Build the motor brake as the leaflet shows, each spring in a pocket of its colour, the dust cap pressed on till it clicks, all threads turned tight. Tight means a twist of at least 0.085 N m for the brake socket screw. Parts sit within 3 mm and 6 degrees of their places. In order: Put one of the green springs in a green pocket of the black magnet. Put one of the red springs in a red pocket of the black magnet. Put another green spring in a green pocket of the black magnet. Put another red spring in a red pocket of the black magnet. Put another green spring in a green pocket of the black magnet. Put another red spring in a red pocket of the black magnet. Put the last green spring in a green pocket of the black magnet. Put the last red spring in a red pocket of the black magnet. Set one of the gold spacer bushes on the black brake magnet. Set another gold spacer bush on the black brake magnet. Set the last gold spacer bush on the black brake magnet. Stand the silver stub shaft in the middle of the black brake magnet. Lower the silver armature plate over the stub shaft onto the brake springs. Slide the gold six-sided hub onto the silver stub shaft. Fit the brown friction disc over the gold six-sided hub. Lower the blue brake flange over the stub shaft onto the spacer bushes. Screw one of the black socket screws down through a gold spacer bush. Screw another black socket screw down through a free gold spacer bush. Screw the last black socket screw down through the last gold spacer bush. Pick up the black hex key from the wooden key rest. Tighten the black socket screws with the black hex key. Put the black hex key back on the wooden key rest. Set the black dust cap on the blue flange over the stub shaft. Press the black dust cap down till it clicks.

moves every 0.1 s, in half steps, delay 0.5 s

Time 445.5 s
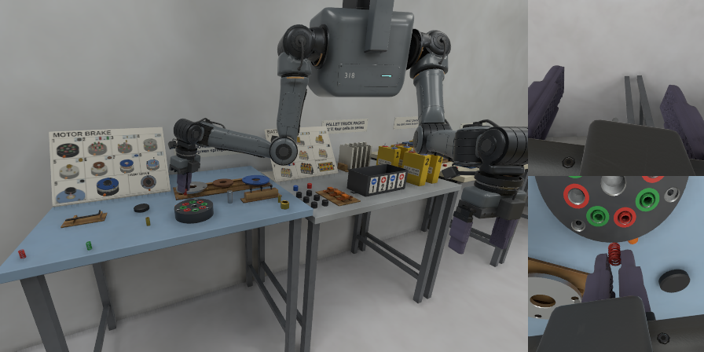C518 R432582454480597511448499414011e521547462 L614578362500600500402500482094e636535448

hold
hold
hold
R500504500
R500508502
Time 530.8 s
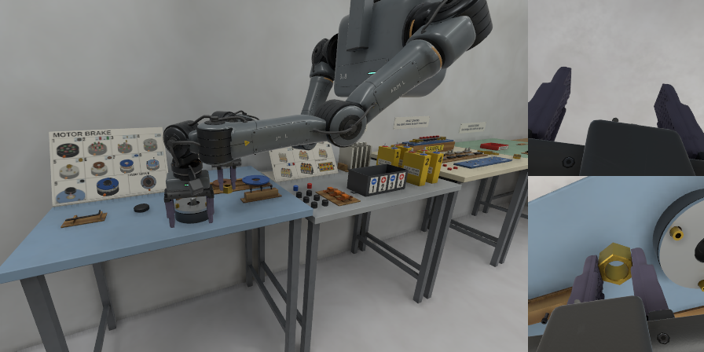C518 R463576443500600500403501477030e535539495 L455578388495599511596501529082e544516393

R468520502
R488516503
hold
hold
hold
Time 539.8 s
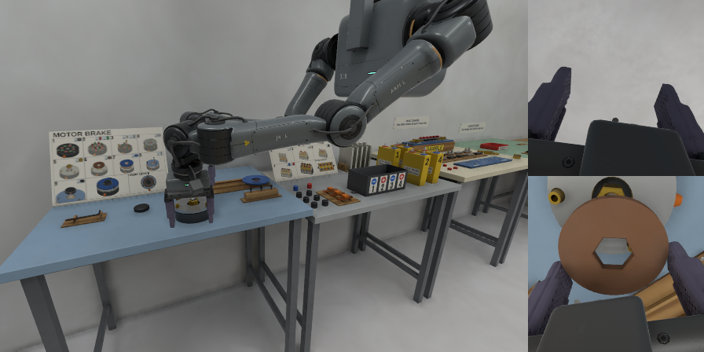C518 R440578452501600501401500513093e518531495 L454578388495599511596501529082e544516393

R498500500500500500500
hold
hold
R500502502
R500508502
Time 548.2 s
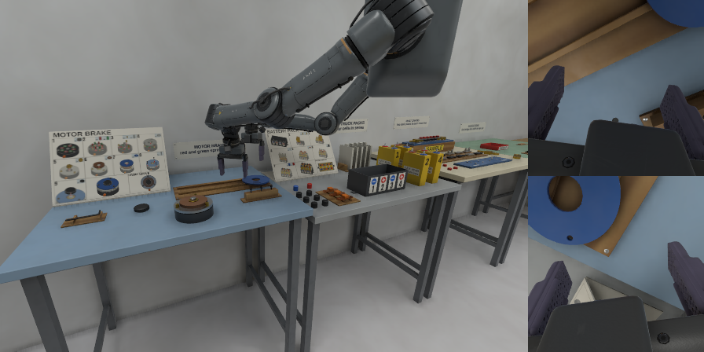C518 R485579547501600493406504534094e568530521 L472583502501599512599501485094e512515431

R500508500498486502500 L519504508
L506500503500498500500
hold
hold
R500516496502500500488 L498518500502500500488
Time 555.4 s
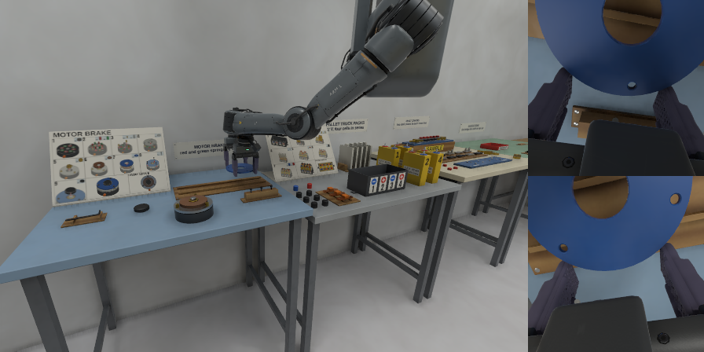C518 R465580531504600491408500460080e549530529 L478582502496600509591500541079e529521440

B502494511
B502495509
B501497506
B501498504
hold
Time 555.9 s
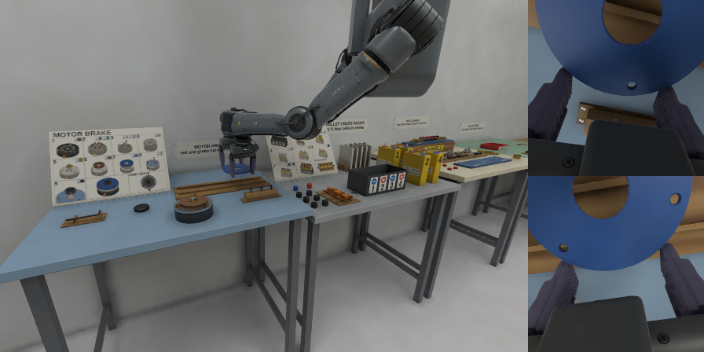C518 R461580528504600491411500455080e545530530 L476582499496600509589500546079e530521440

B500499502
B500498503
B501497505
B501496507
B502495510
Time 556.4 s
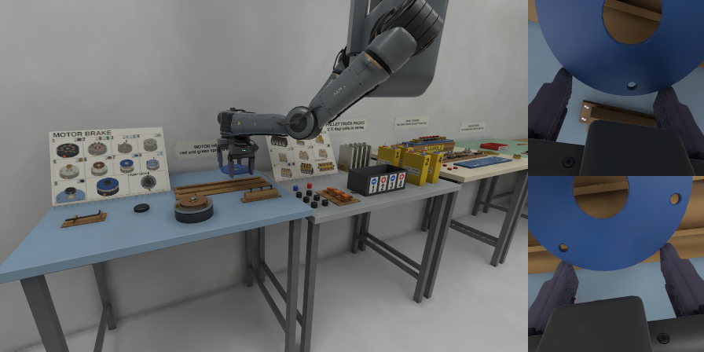C518 R459580526504600491412500453080e543530530 L475582498496600508588500548079e531521440

B502494512
B502493513
B503492514
B503492516
B503491517
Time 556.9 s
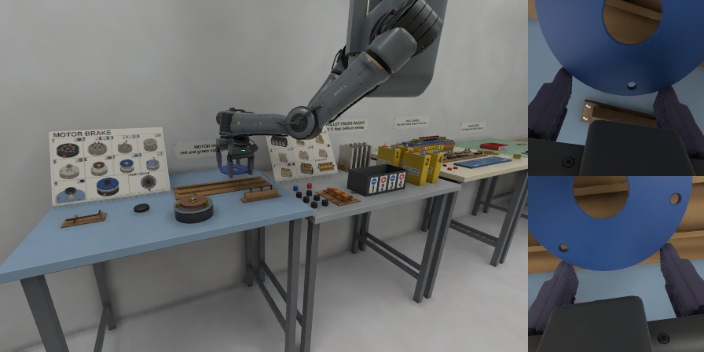C518 R458580525504600491413500451080e542530531 L474582497495600508587500550079e531521440

B503491516
B503491516
B503492516
B502492515
B502492514
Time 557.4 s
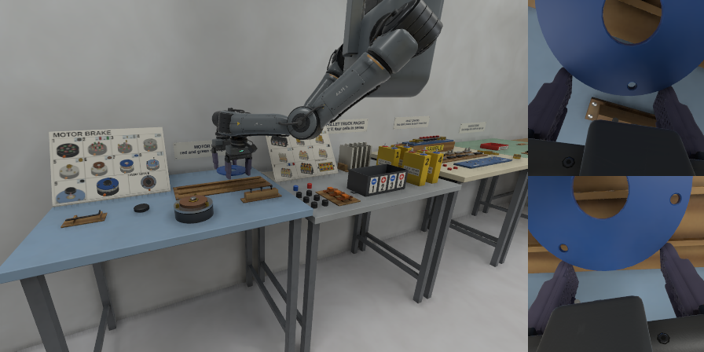C518 R454580521505600492416500446080e537530532 L472582494495600508583500555079e532521441

B502493513
B502494511
B502495509
B502496507
B501498505
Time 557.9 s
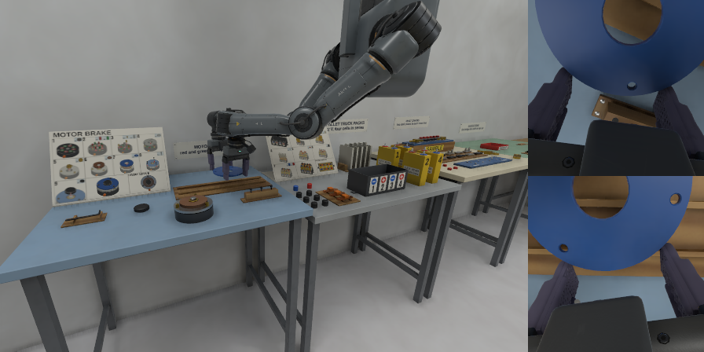C518 R450580517505600492419500441080e533530533 L470582491494600508580500560079e533521441

hold
B500499501
B500498502
B501497505
B501496508
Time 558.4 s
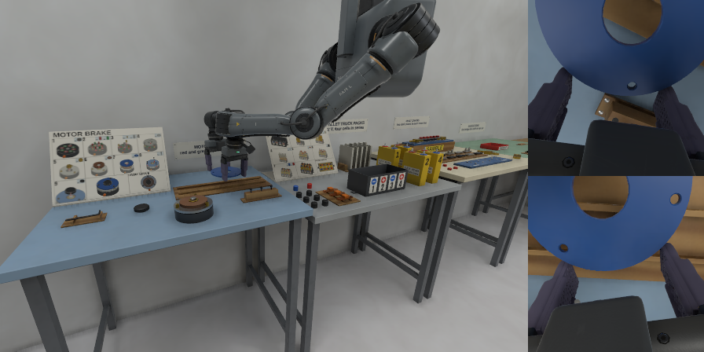C518 R448580515506600492421500438080e530530533 L469582489494600508578500563079e533521442

B502495510
B502494511
B502493513
B502493514
B503492515
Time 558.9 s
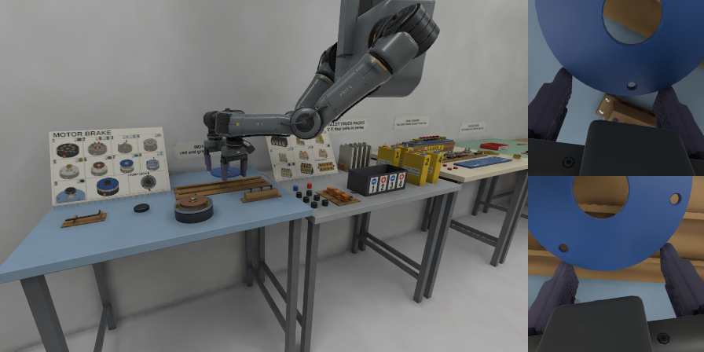C518 R448580513506600492422500437080e529530533 L468582488494600507577500564079e534521442

B503491516
B503491517
B503491517
B503491516
B503492515
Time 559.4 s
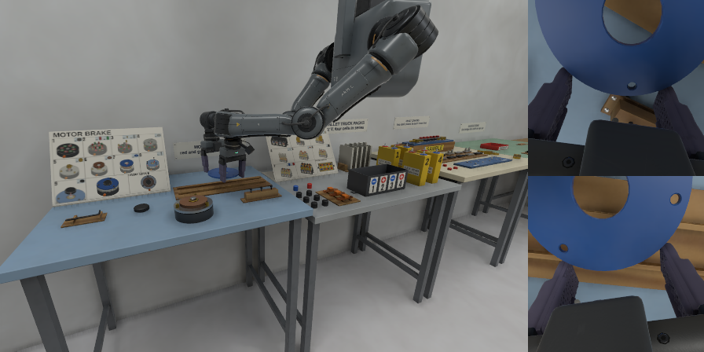C518 R445580509506600492426500433080e526530533 L467582485494600507574500568079e535521442

B503493514
B502493513
B502494511
B501495509
B501497507
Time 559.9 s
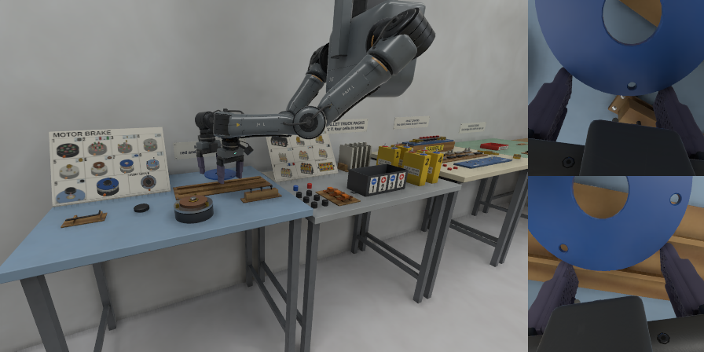C518 R442580504507600493430500428080e521530533 L465582482493600507569500572079e535521443

B501498504
hold
B500499501
B500498503
B501497505
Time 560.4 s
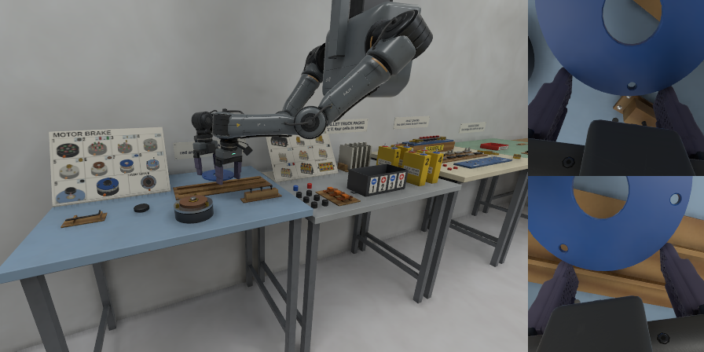C518 R440580501507600493433500426080e518530533 L464582479493600506566500575079e536521444

B502496508
B502495510
B502494511
B502493513
B502492515
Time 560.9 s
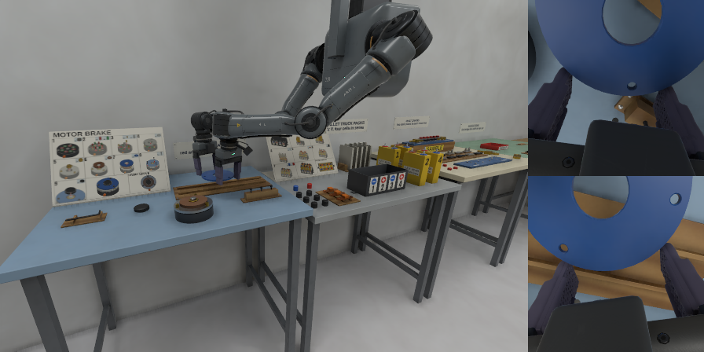C518 R439580500507600493434500425080e517530533 L464582479493600506565500576079e536521444

B503492516
B503491516
B503491516
B503491516
B503492516
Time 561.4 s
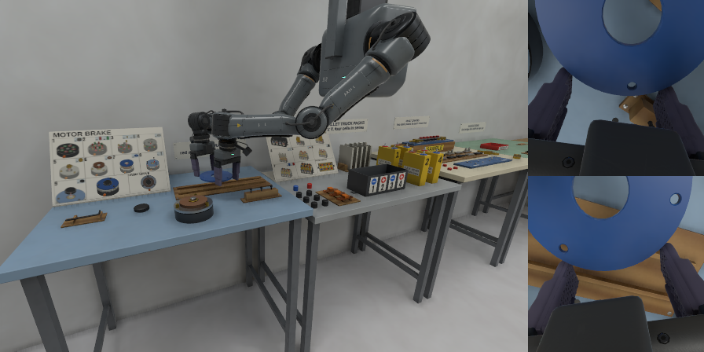C518 R437580496507600494437500422080e513530533 L463582476493600506562500579079e537521445

B503492515
B502492514
B502493513
B502494511
B502495509
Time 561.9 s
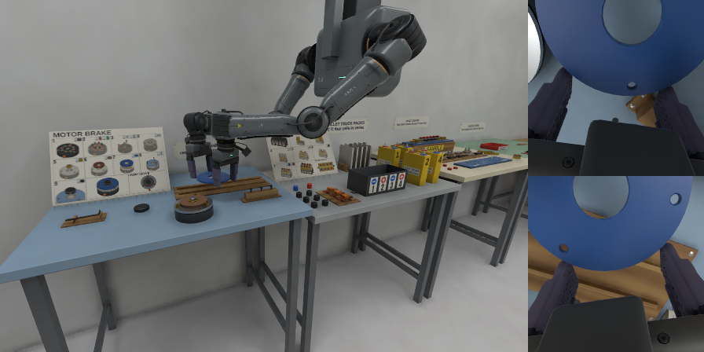C518 R435580491508600494442500418080e508530532 L462582472492600506557500582079e537521445

B501496507
B501498505
hold
B500499501
B500498503
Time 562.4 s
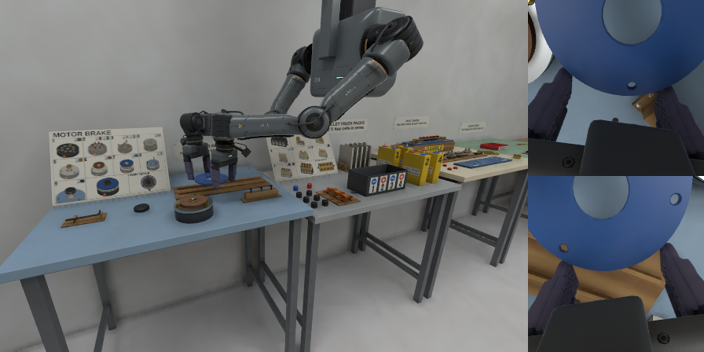C518 R433580487508600494446500416080e505530531 L461582469492600505553500585079e538521446

B501497505
B501496508
B502495510
B502494512
B502493513
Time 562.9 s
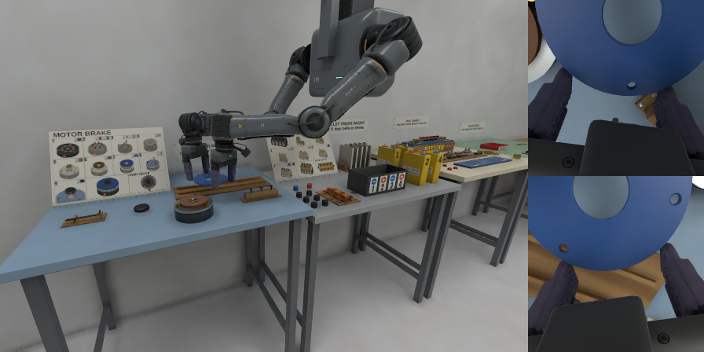C518 R433580486508600495447500415080e504530531 L461582469492600505552500586079e538521446

B503492514
B503491516
B503491517
B503491516
B503492516
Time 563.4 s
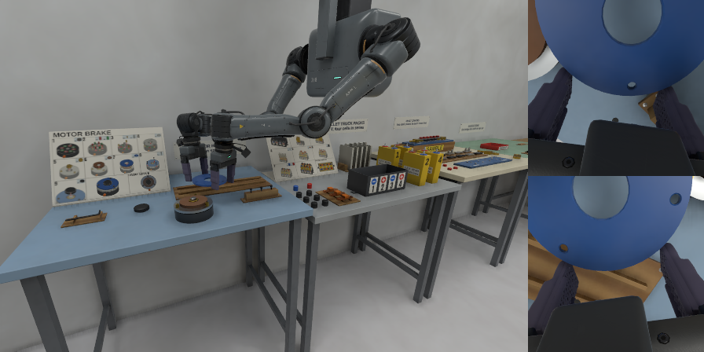C518 R432580482508600495451500413080e501530530 L461582466492600505548500588079e539521447

B503492516
B502492515
B502493513
B502494511
B502495509
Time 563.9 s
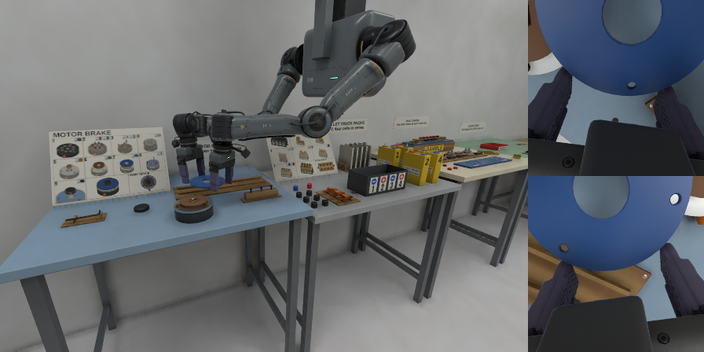C518 R431580476509600495456500410080e496530529 L460582462491600504543500590079e539521448

B501496507
B501497505
hold
hold
hold
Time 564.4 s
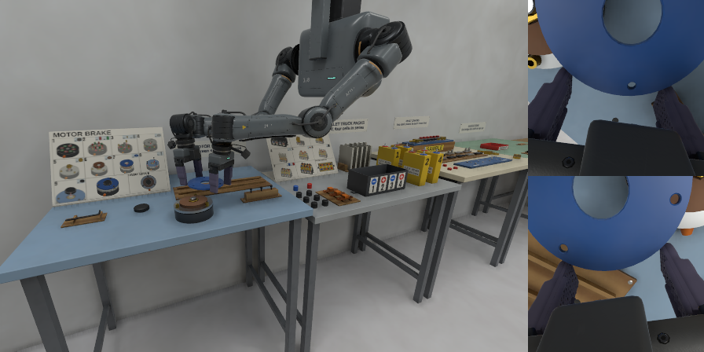C518 R430580472509600496461500408080e493530527 L460582459491600504538500592079e539521449

R513502490 L484488502
R511500477498502496500 L479488487503504506500
R505498462498508496500 L472486466503510506500
R502496448497512496507 L466484450501514506500
R499496439497514496500 L463482441501516506500
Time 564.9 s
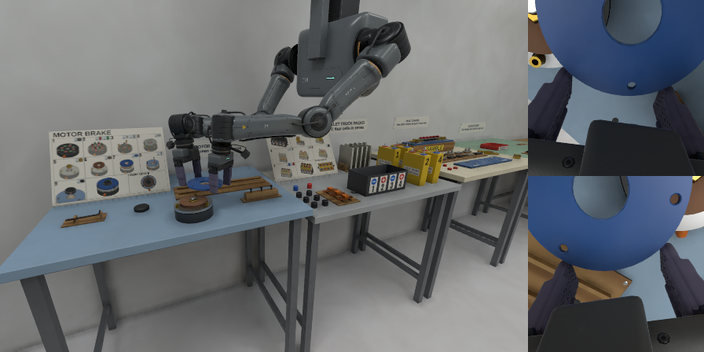C518 R430580471509600496462500408080e492530527 L460582459491600504538500593079e539521449

R497498437498514496500 L461484439503516506500
R499500439498514496500 L463488443503516506500
R502508452497510496500 L469498460503512506500
R508516469496506498500 L476508481503508506500
R510512483 L482506500
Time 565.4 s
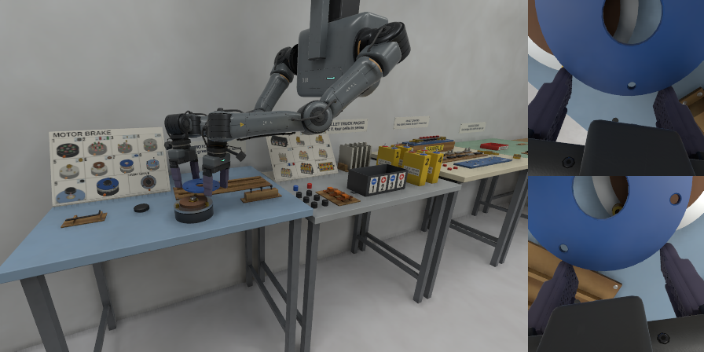C518 R428579462509599495452500412080e487526524 L456581447492600504547500588080e537516441

L485496506
hold
hold
hold
R511508491498498496500 L487498510
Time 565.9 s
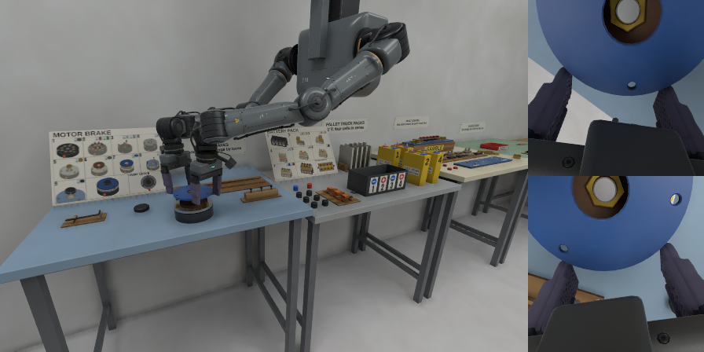C518 R425582454508599494444500417080e482519521 L452583436492599506556500583080e534509436

R511516491 L485506508503500504500
R511518491 L485508508
R511518491498498496500 L485508508503500504500
R511518491 L485506508
R509516491 L483504508503500504500
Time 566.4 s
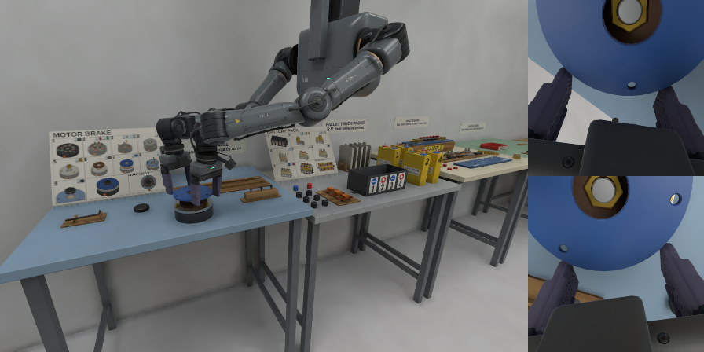C518 R425582454509599494444500417080e481519521 L452584436491599506556500583080e534509436

R509512491498498498500 L485502510
R511508491 L485500510
L487498510
L487496510503500504507
hold
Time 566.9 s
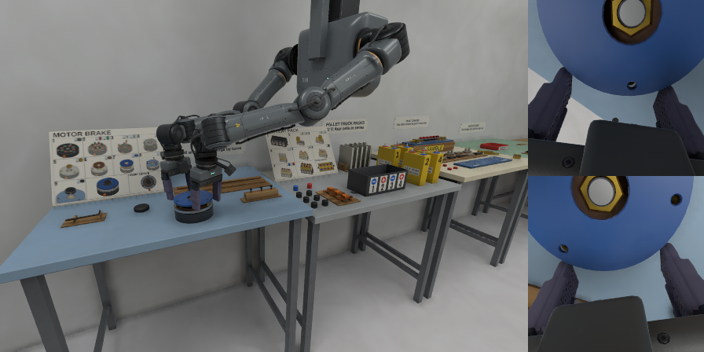C518 R425588454509599495443501418080e480518521 L452588436492599507556499583080e534509437

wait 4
R509502495 L493498505
R504502498498498496510 L498498502503500504510
R500500502 L502496498
R496494503500500498504 L507494495
R496476503 L505478495
R498458502 L502460498
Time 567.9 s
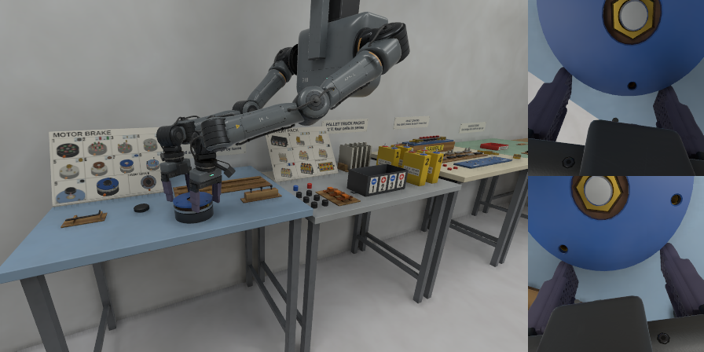C518 R425588454509599494443500418080e480518521 L452589436492599507556499583080e534509436

R500454500 L500454500500500500492
R500460500 L500460500
R500478500 L500476500
R500494500
hold
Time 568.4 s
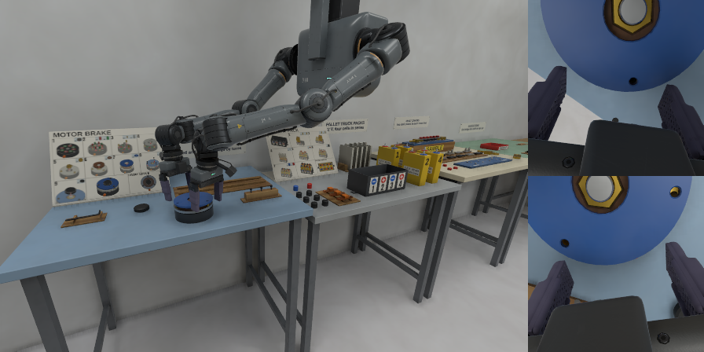C518 R424585454510599494444501417090e480518521 L452585435490599508556499583090e535510435

hold
hold
hold
R500496500 L500496500
R500488500e502490500 L500488500e502490502
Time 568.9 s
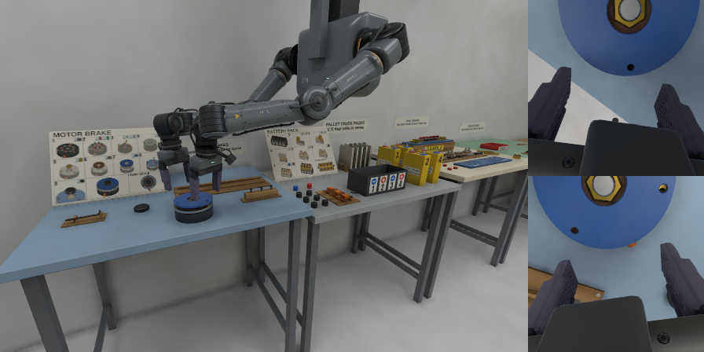C518 R424578454511599494444501417081e481518520 L452578435490599508556499583082e534508434

R500476500e502476500 L500474500e502476502
R500462500e500464500 L500464500e500464502
R500454500e502462500 L498454500e500460500
R500450500e502460498 L500450500e498458500
R500458500e500460500 L500456500e500458500
R500458500e500460500 L500458500e500458500
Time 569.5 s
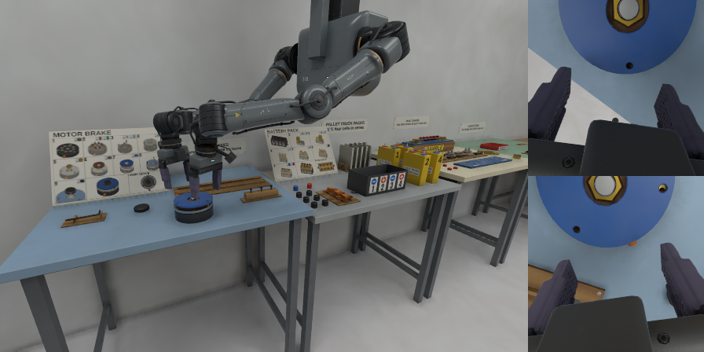C518 R424575454511599494444501417081e481515520 L453575435490599508556499583082e534506435

R500462500e500460502 L500462500e500460500
R500462500e500460502 L500462500e500462500
R500462502e500460502 L502462500e500462500
R500460500e500460502 L500462500e500460500
R500460500e500460500 L500460500e500460500
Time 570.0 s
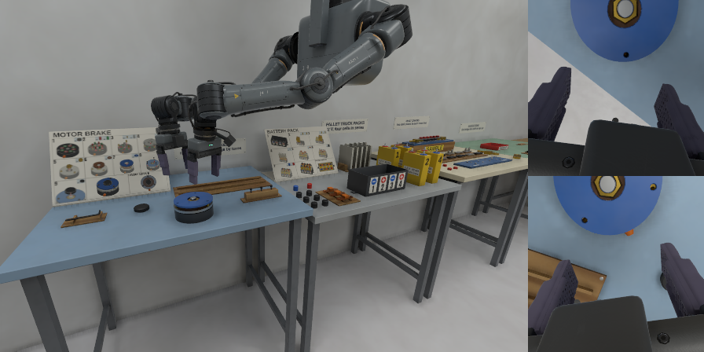C518 R424562454511599494444501417081e482504520 L452562435490599508556499583082e534494435

R500460500e500460500 L500458500e500460500
R500462500e500460500 L500460500e500460500
R500462500e500460500 L500462500e500460500
R500464500e500460502 L500464500e500460500
R500470500e498460502 L500472500e502464500
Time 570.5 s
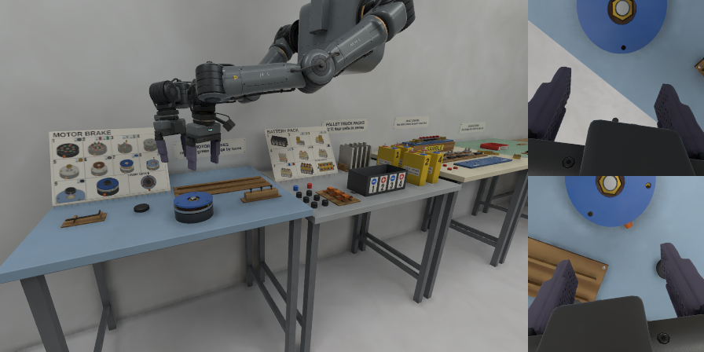C518 R424551454511599494444501417081e482493520 L452551435490599508556499583082e534483435

R500484500e498472502 L500484500e502476500
Re498490502
hold
R500498500
hold
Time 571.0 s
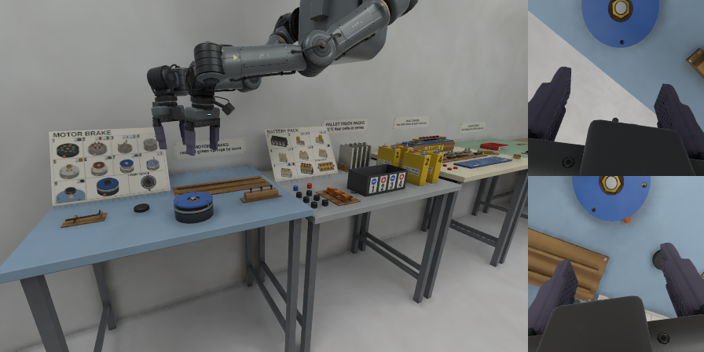C518 R424541454511599494444501417081e481482520 L452541435490599508556499583082e534472435

hold
B501502504
B504510516
B507521534
B510531550
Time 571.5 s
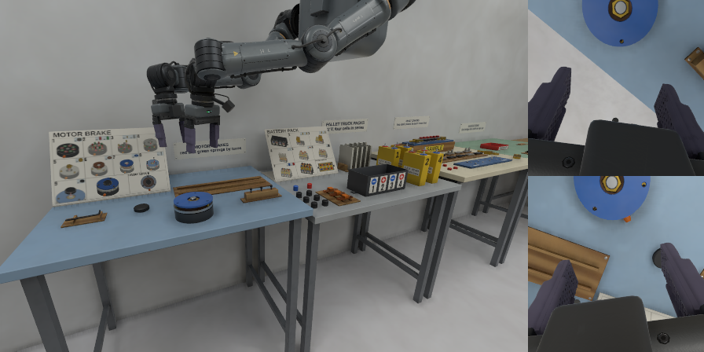C518 R424540454511599494444501417081e481481520 L452541435490599508556499583082e534471435

B511536558
B511537559
L500500502500500500500 B510533553
B508525541
B505514524
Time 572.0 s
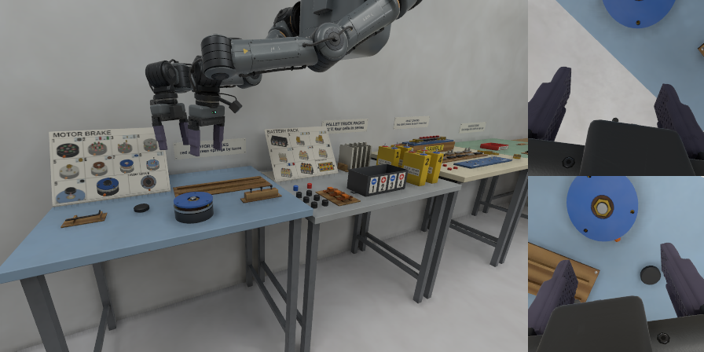C518 R434540433511599495452501412081e484481503 L464541416489599507548499588082e545471424

hold
hold
hold
L502500498
hold
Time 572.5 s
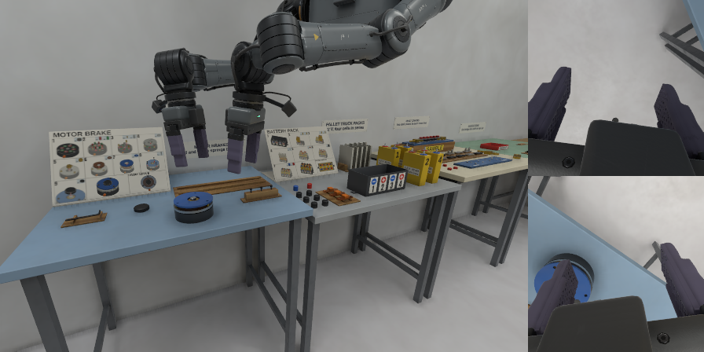C518 R458540394512599497468501405081e495481473 L490540383488599505532499595082e569471405

hold
R507512523500502500460
R518524549502504502460
R527538574502506502460
R532544584502508502500
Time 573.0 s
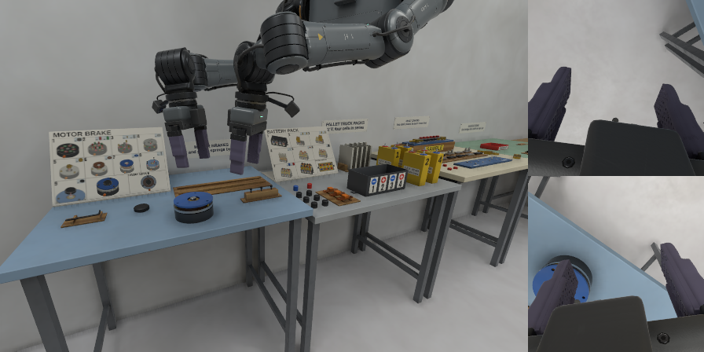C518 R457540395512599497468501405081e495481474 L490541384488599505532499595082e569471406

R533546593502508504500
R533546593503508504500
R531548592504508502500
R531546592502508502460
R533546593502508502470
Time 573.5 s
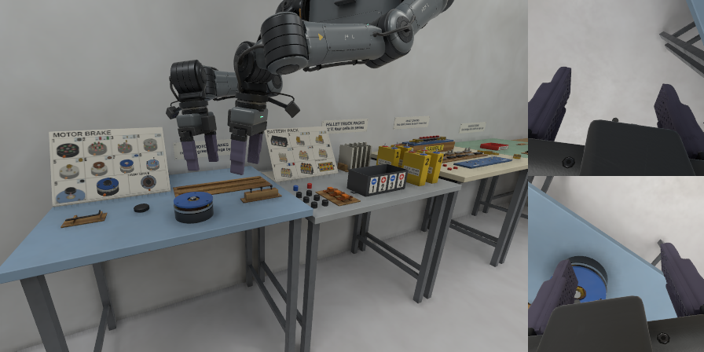C518 R463548409510599497463501407081e505494485 L490541384488599505532499595082e569471405

R533546591502508504500
R533546591502508504500
R533548593502508502500
R533546593502508502500
R533546591502510504500
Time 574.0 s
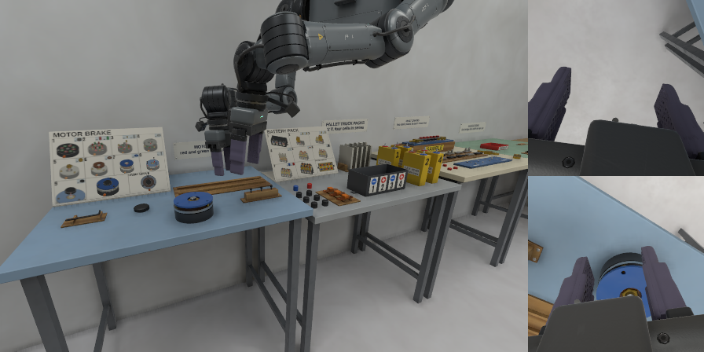C518 R472561436506600498456501410041e520507507 L490541384489599505532499595082e569471405

R533546591502510504500
R530544588502508502500
R526536572502506502500
R518524551
R509512525
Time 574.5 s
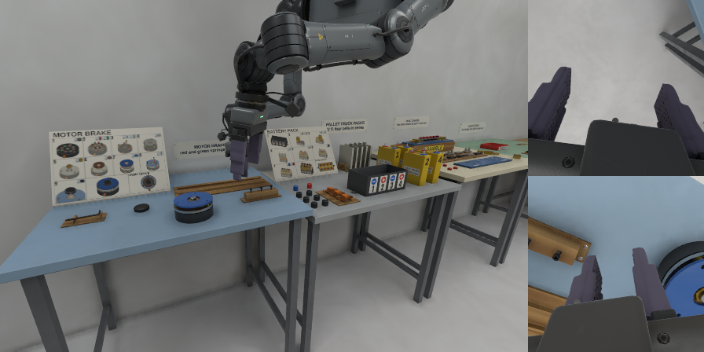C518 R481573461502600499449500414032e531510532 L490541384489599505532499595082e569471405

hold
hold
hold
R498520500
R496538500
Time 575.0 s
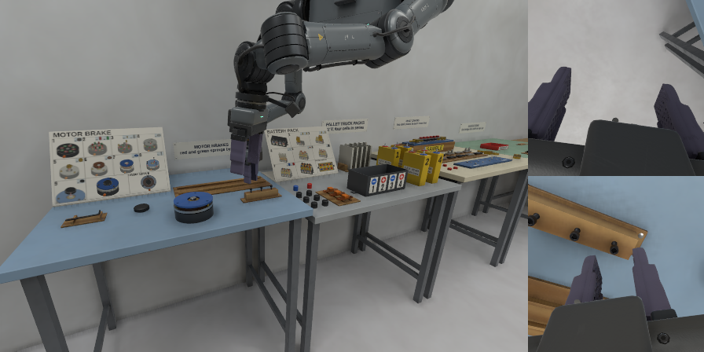C518 R487582478500600500445500417032e533508550 L490541384488599505532499595082e569471405

R496538500
R498528500
R500516500
hold
hold
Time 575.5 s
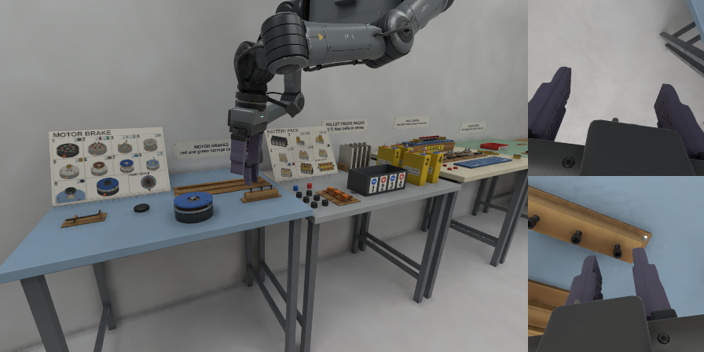C518 R486586478500600500445500417032e530508550 L490541384488599505532499595082e569471406

R500498498500502500474
hold
R500500500
hold
hold
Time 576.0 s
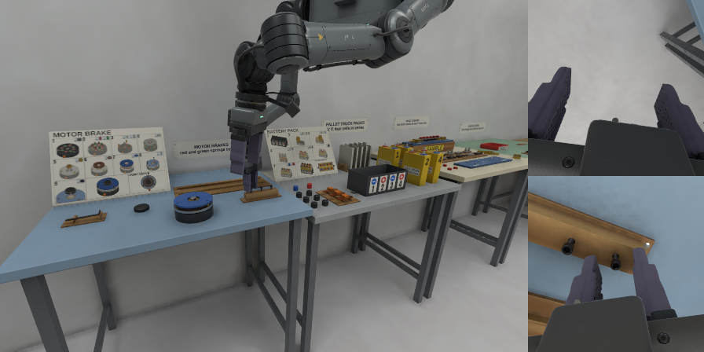C518 R486590478500600500445500417032e527508551 L490541384488599505532499595082e569471405

hold
hold
R500500500500500500496
hold
hold
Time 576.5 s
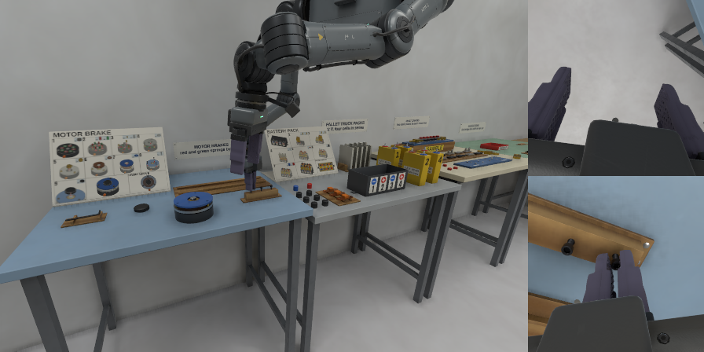C518 R486590478500600500444500417009e527508551 L490541384488599505532499595082e569471405

R500478500
R500456498
R502442500
R498432498
R484432484500504500500
R468438466500510500500
R448462445502516500500
R436488430502520500500
R428500425500522502500
